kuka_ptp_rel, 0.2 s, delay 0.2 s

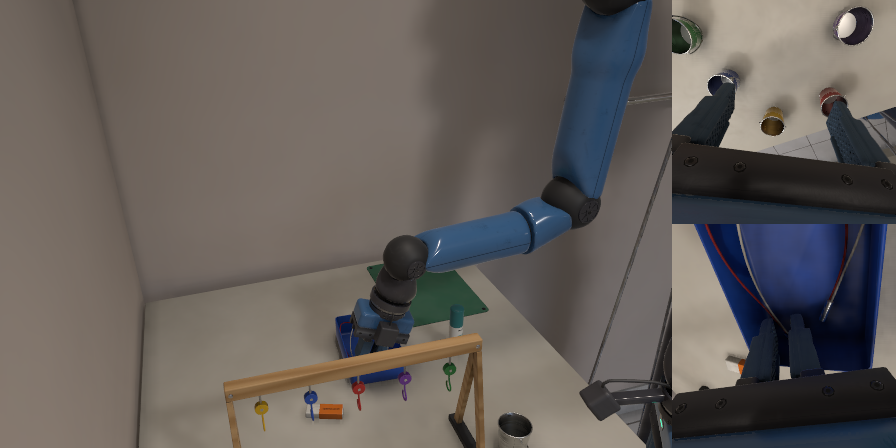R joints 22 -2 92 -4 -71 -78, 459 -387 26, 27 -18 -94, -78 53 -33, 16. L joints -14 17 98 0 -113 132, 517 107 177, 3 -1 -100, -88 -47 -2, 94. Torso joints 773. Base. Camera 1012 186 717, -59 -67 -46, -74 68 -5

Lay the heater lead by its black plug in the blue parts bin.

R: PTP_REL {A1 -1.54, A2 0.39, A3 4.92, A4 -3.01, A5 -6.65, A6 1.02}
R: GRIP(39.7)
L: PTP_REL {A1 0.00, A2 0.04, A3 -0.08, A4 0.00, A5 0.02, A6 0.00}
